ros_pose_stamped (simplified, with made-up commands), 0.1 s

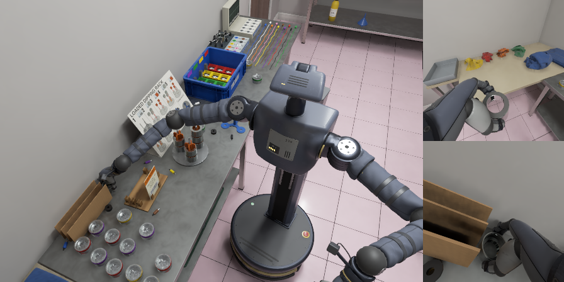R 560 -685 29, 24 2 -97, 8 -100 -1, 56, tips 15 10 124, 24 80 125, 6 82 125, -10 40 59, -21 39 53. L 580 329 311, 9 -48 -87, -98 -20 1, 56, tips 15 -11 125, 23 -83 125, 6 -82 125, -10 -43 56, -22 -41 51. Base. Camera 942 285 1305, -53 -42 -74, -58 81 -4
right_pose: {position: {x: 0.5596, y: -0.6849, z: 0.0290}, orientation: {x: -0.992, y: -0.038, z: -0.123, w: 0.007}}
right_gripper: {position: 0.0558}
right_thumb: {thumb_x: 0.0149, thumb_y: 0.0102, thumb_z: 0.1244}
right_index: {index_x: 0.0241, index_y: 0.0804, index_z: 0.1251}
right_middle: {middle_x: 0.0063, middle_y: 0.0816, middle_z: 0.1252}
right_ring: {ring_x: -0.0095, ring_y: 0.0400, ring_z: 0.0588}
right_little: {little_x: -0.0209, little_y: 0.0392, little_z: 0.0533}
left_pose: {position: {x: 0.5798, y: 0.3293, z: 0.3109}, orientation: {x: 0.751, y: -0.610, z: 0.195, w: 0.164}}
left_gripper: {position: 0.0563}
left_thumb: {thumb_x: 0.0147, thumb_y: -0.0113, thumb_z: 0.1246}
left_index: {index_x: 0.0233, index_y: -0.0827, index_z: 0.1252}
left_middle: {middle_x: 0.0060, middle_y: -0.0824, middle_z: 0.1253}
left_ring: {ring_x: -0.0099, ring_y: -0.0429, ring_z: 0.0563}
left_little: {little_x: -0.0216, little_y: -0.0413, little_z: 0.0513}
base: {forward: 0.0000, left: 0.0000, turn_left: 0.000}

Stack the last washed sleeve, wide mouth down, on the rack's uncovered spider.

right_pose: {position: {x: 0.5544, y: -0.6853, z: 0.0677}, orientation: {x: -0.991, y: -0.064, z: -0.115, w: 0.009}}
right_gripper: {position: 0.0409}
right_thumb: {thumb_x: 0.0171, thumb_y: 0.0421, thumb_z: 0.1180}
right_index: {index_x: 0.0227, index_y: 0.0653, index_z: 0.1227}
right_middle: {middle_x: 0.0053, middle_y: 0.0641, middle_z: 0.1211}
right_ring: {ring_x: -0.0096, ring_y: 0.0408, ring_z: 0.0572}
right_little: {little_x: -0.0206, little_y: 0.0392, little_z: 0.0526}
left_pose: {position: {x: 0.5786, y: 0.3301, z: 0.3126}, orientation: {x: 0.750, y: -0.610, z: 0.196, w: 0.164}}
left_gripper: {position: 0.0417}
left_thumb: {thumb_x: 0.0176, thumb_y: -0.0445, thumb_z: 0.1174}
left_index: {index_x: 0.0219, index_y: -0.0658, index_z: 0.1232}
left_middle: {middle_x: 0.0060, middle_y: -0.0644, middle_z: 0.1211}
left_ring: {ring_x: -0.0101, ring_y: -0.0431, ring_z: 0.0561}
left_little: {little_x: -0.0208, little_y: -0.0406, little_z: 0.0519}
